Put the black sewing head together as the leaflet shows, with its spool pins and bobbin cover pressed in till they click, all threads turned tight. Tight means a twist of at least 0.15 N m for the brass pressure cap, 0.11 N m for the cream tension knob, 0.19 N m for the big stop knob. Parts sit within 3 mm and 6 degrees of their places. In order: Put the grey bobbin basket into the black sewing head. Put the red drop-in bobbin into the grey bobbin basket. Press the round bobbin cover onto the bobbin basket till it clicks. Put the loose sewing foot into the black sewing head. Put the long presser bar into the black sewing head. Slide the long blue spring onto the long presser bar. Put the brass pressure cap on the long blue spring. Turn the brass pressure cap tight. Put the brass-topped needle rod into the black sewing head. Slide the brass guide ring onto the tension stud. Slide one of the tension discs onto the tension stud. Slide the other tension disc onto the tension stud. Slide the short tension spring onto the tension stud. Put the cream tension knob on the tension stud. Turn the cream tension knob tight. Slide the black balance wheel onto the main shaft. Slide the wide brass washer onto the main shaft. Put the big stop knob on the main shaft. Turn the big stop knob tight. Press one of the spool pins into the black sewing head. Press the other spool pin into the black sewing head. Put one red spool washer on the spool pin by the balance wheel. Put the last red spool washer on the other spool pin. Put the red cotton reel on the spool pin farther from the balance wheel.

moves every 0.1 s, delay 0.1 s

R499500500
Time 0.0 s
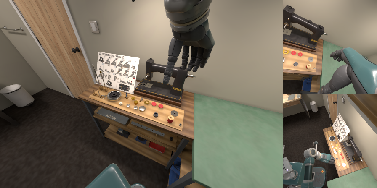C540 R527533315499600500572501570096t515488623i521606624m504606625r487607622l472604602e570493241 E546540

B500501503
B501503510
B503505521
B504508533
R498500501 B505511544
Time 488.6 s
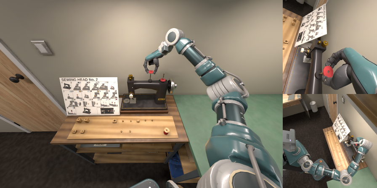C544 R515579385502600498409502542028t516523625i524565626m507567626r490542557l478542552e582561317 E479544

R498503499501500500500
R497507499502500500500e503501498
R498509499
R499510498
R499515498
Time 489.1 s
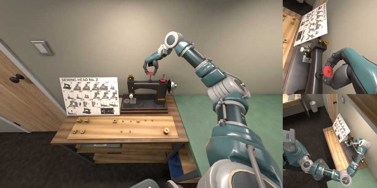C544 R515583385502600500409502542028t516523625i524565626m507567626r490543557l478542552e583562317 E479544

R499520498
R499523499
R499523499
R499517498
R500510498t501507499i499497499m500497499
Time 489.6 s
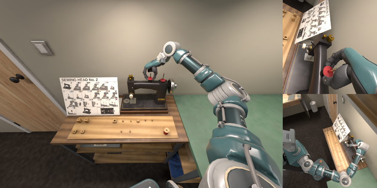C544 R515593385502600500409502542028t516523625i524565626m507567626r490543557l478542552e585566315 E479544

R500505498t500503500i500499500m500499500
R499503499t500499500i500501500m500501500
Rt500499500i500501500
R499500498t500498500i500502500m500502500
Rt500498500i500502500m500503500
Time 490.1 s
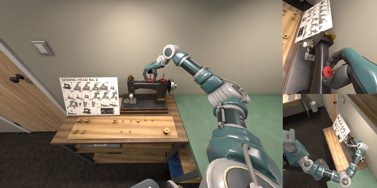C544 R515595385502600500409502542031t516521625i524566626m507568626r490543557l478542552e585567315 E479544

Rt500496500i500506500m500506500r500500501l500500501
Rt500496499i500509499m500506499r500498503l500500502
Rt500498499r500498504l501498505
Ri500504500r500499502l500499503
Ri500501500r500500502
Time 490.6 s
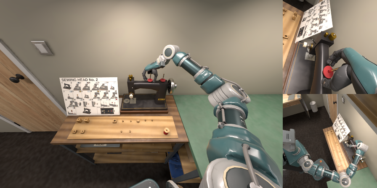C544 R515595385502600500409502542043t516518624i524576625m507575625r490541561l478540556e585567315 E479544

Rr500500502l500500502
R499498499t499500500
R499489499r500500502
R499478499r500500502
R499464498t500501500r500500502
R500457496t500499500i500502500m500502500r500500502l501499501
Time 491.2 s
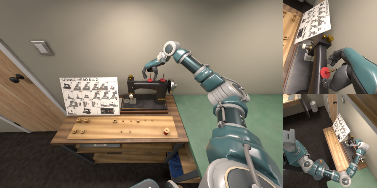C544 R515588385502600500409502542043t515518624i524576625m507575625r490541565l478540558e584564316 E479544

R500467484498495501500e501486501
R500487469497488502500i500501500e510495494
R502507458496484503500
R502516454496482503500
R502522454496482503500
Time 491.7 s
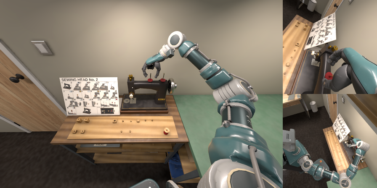C544 R515582370498600495403500523045t515517624i524577625m507577625r490541566l479539559e589563312 E479544

R502525455496481503500
R504527456496481503500
R507528458497481503500
R509529461498481502500
R511530463499481502500
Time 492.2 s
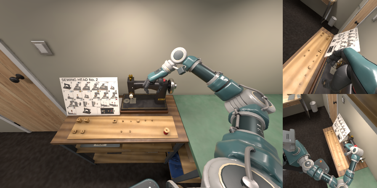C544 R518595349496599489401495490045t515517624i524577625m507577625r490541566l479539559e598568303 E479544

R512532465500481501500
R514532468501481501500
R516533470501481500500
R518534473502481500500
R520535475503481500500
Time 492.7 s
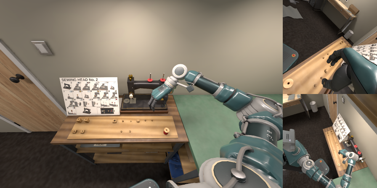C544 R526612333498599490410494458045t515517624i524577625m507577625r490541566l479539559e605569295 E479544

R521535477504481500500
R522537478504481499500
R523538480504482499500
R522540482504483499500e506495492
R519541484504485499500e504498494
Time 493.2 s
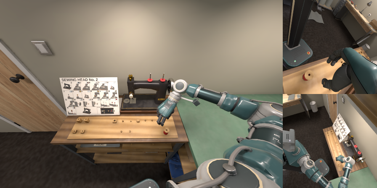C544 R538632323501600496428498431045t515517624i524577625m507577625r490541566l479539559e609567289 E479544

R513537488503489500500
R508530493502493500500
R503517497
R500506498
hold
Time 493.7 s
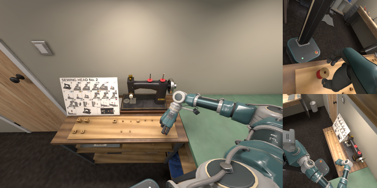C544 R542644320501600499436500423045t515517624i524577625m507577625r490541566l479539559e609569289 E479544

hold
R500505499t500501500i500499500m500499500
R500510500500500499500t501505500i500498500m499498500
R499511500t500501500i500499500
R499508500t500504500i500498500m500498500r500500499
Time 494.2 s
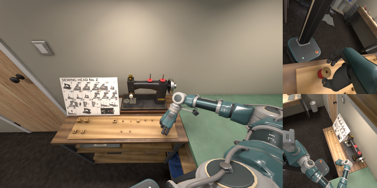C544 R542648320502600499436500423041t515520624i524576625m506576625r490541566l479539559e608571289 E479544

R499505499t500501500r499500500
R499503498t500504500i500495500m500496500
R499502499t500504500m500495500r500500501
Ri500496500
Rt500503500i500496500m500496500
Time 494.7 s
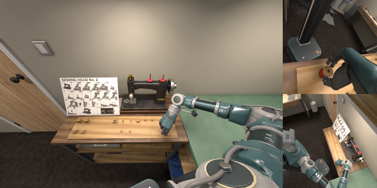C544 R542650320502600499436500423032t515524624i524571625m506570625r490540566l479539559e607572290 E479544

Rt500503500i500496500m500495500
Rt500499500i500496500m500501500
Ri500495500m500501500
Rt500501500i499500500m500499500
Rt500507499i499500499m500496499r500500499
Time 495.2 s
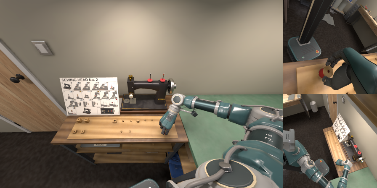C544 R542650320502600499436500423030t515523624i524566626m506569625r490540566l479539559e607572290 E479544

Rr500500497l500500498
Rt500505499i500498500
R500497498t500505499i500497500m500497499r500500497l500500497
R500494498t500506499r500500497
R499486500501501500500m500496499r500500497l501501498
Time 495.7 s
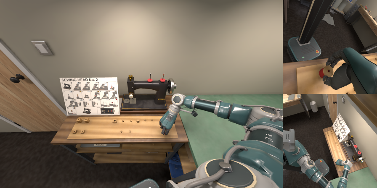C544 R542649320502600499436500423028t515525624i524567625m506568625r490540562l479539556e608571289 E479544

R497477502501502500500r500500497l501501498
R494466505501506500500i500497499r500501498l500501498
R490459510501512501500t500507499r500501498l500501498
R487454515502516501500
R485453518503519501500r499501498
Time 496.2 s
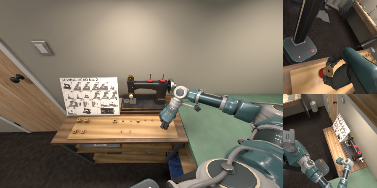C544 R539632325501600502425502433028t515525624i524566625m506568625r490541559l479541553e610566288 E479544

R484453520503519501500l500500499
R484454522502520501500
R484454525501520501500r500501499
R484455527501520501500t501508499
R485456529501520501500t501508498m500496499
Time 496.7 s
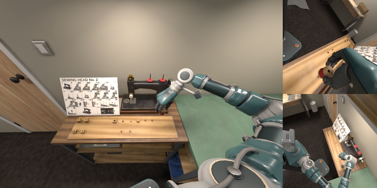C544 R531608338501600505407503463028t515525625i524566625m506568625r490542557l478541552e608564291 E479544

R485457531501520501500l500501499e488499518
R485457534500520501500
R485457536500520500500i499496499m499495498r500501499
R485459538499520500500
R485460539499520501500
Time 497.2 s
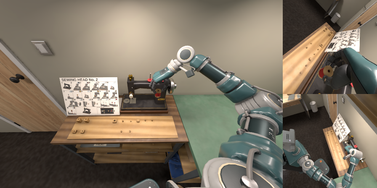C544 R524587356502600504400502498027t515525624i524567625m506568625r490543556l478542551e599564303 E479544

R486461540499520501500
R487462541499519500500
R487465541499519500500
R487470541498518501500
R489482534499515501500
